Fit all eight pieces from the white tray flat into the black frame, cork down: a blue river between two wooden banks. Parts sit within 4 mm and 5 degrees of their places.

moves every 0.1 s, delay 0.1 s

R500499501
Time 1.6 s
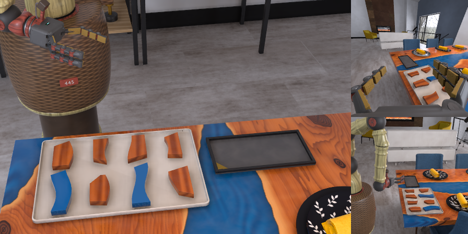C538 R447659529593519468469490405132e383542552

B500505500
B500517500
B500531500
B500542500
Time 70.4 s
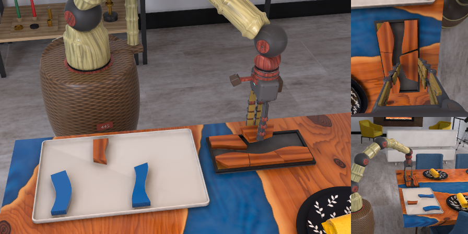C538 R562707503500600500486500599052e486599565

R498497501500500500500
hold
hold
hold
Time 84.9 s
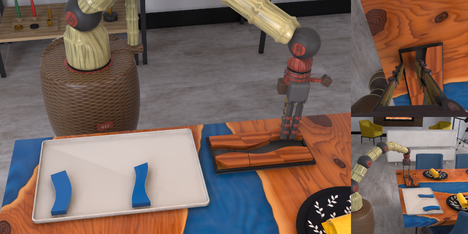C538 R585711509500600500501500400035e500612565

R499503502
R500502504
R501501505
R500500503
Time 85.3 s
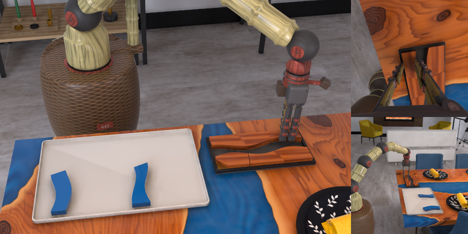C538 R585713509500600500501500400035e500613565

R499500502
hold
R499499502
hold
hold
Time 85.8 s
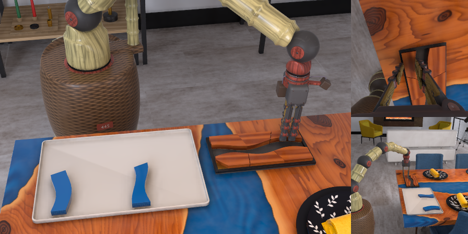C538 R585714509500600500501500400035e500613565

R499498501500500500500
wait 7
R498498501500500500510
R498498501500500500509
hold
hold
hold
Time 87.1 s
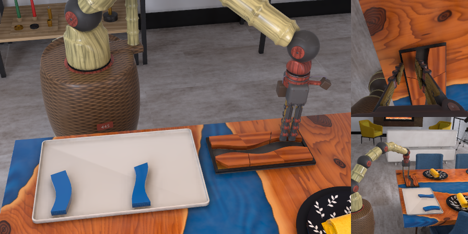C538 R585714510500600500501500400039e500613565

hold
R499497500500500500511
R499490501500499499500
R499482501499499498500
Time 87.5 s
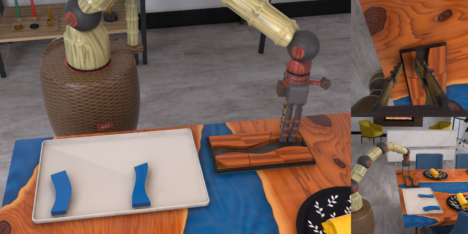C538 R585714510500600500501500400045e501613565

R498475501496496494500
R497475500493493491500
R493473497491492489500
R488475494490491488500
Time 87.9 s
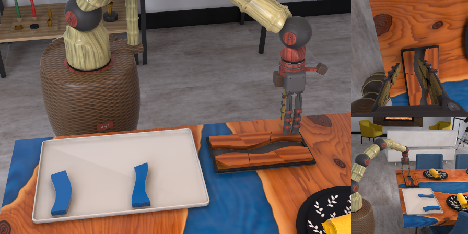C538 R585704509510599493508492401056e495604569

R481480491489491488500
R476486489488491489500
R473492487487490491500
R471496486487490492500
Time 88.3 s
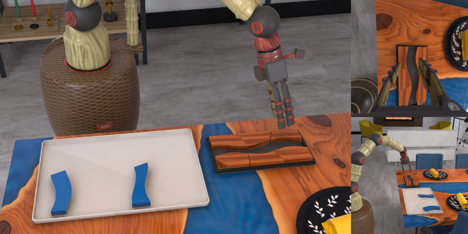C538 R577697505529593479518473405056e480590575

R468498485486490494500
R466497483485490495500
R463497483485489498500
R460498481486489501500
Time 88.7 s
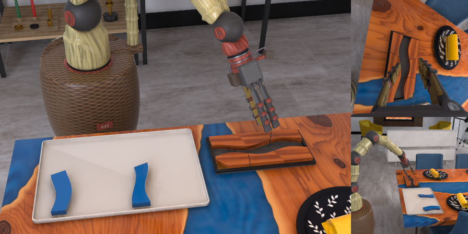C538 R561697497542583464531450419056e465582580

R457498480487488505500
R456498479488488508500
R455498479489488510500
R454499479490488511500
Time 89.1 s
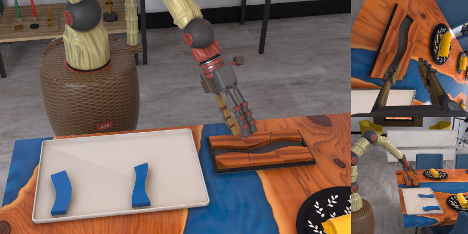C538 R545697489542580457547441434056e458580580

R454499479491489512500
R454499479491489512500
R454498478492488513500
R454498479493488514500
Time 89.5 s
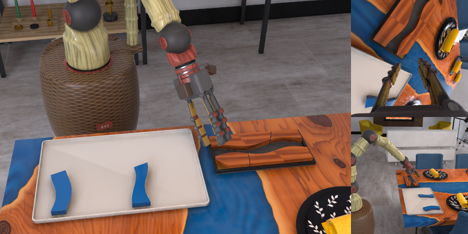C538 R524697479535581453569444455056e449578579

R456498479496489514500
R458499481499489515500
R461499482503490515500
R463499484506490515500
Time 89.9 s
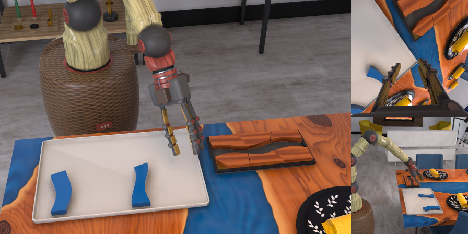C538 R508697471527585455584457469056e446578577

R466498485508490514500
R468499487509490513500
R469500488510491512500
R471501488512491511500
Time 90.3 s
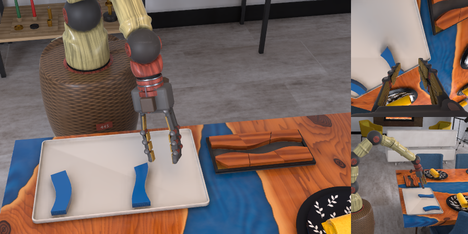C538 R494697464515594470595478479056e445579569

R473504489513491510500
R476506490512491508500
R480509493511492507500
R486511496510494505500
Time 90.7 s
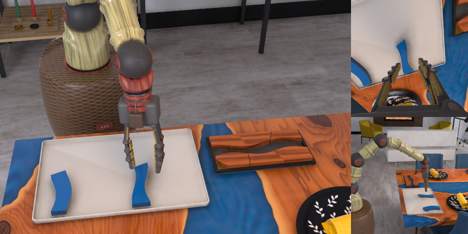C538 R483700460505599489599494489056e446585558

R492510498508495504500
R495509499506496503500
R498504500
hold
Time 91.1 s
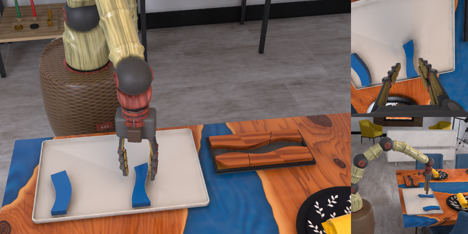C538 R480705458500600500600500496056e447591549

hold
hold
hold
hold
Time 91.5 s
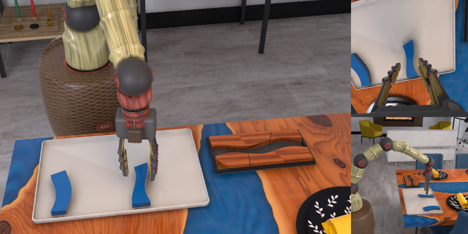C538 R480705459500600500600500496056e447591548

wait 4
R499499501
hold
hold
hold
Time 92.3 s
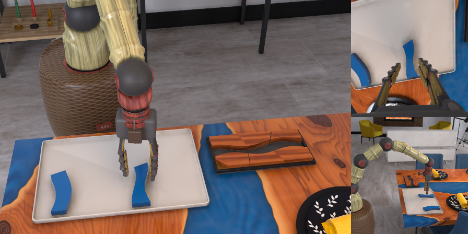C538 R480705459500600500600500496056e447591548

R500508501500500500489
R500518501
R499521501
R499515500
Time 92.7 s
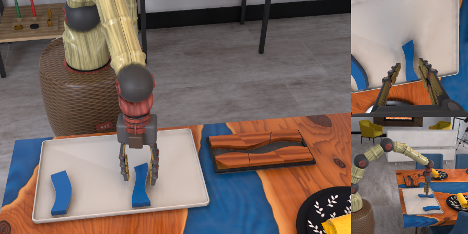C538 R481710459500600500600500496056e448593547

R499507501
hold
R499498501
R499498501500500500470
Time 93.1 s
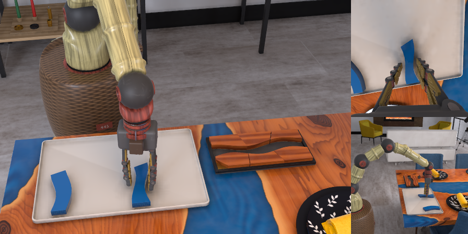C538 R481713459500600500600500496045e449594546

hold
hold
hold
hold
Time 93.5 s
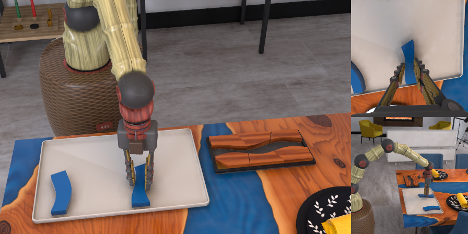C538 R481714459500600500600500496028e449594546

hold
hold
hold
R499489501500501499500
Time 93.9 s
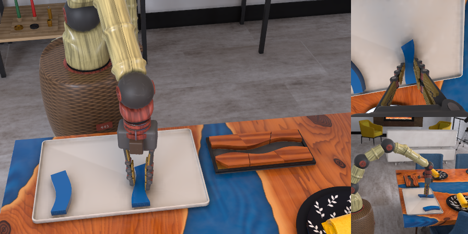C538 R481714459500600500600500496027e449594546

R499479501500503499500
R502473502500509500500
R507475505500514500500
R515481509500517500500
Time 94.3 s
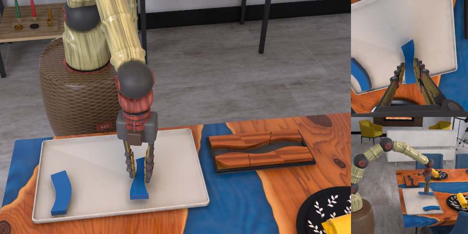C538 R481706459500600500599500487027e448592548

R522488513500518500500
R526494516500519500500
R527497516500519500500
R526498516500519500500
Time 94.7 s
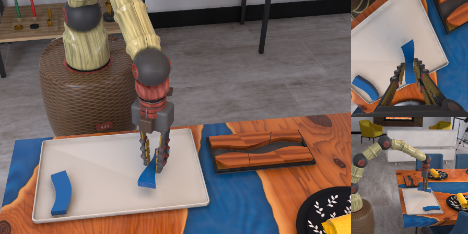C538 R493702466500600500590500457027e452589553

R526498516500519499500
R526498516500519499500
R526498516500519499500
R526498516500519500500
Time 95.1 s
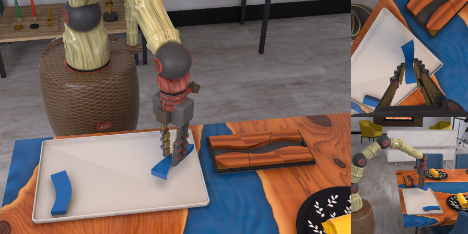C538 R503702471500600500577500436027e456589555

R526498516500519500500
R526498516500519499500
R526498515500519499500
R526497515500519499500
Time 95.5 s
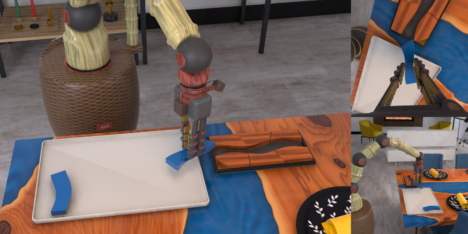C538 R515702478500600500556500417027e461589558

R526498516501519500500
R526498516500519500500
R526499516500519499500
R525500515500518499500
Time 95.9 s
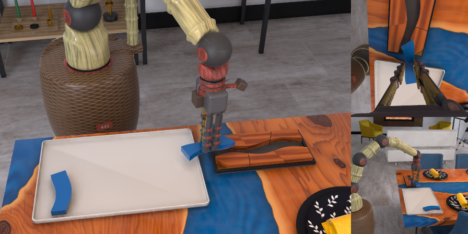C538 R527702485499600500530500405027e466590560

R522502514500517499500
R518505512500514499500
R514506509500512499500
R508507506500509500500
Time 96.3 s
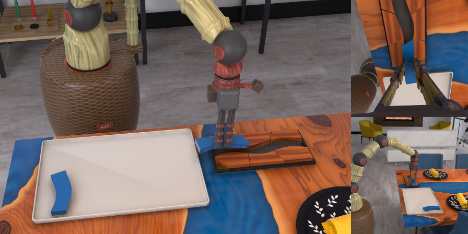C538 R536704490500600500507500400027e471591562

R503506503500507500500
R501503502
hold
hold
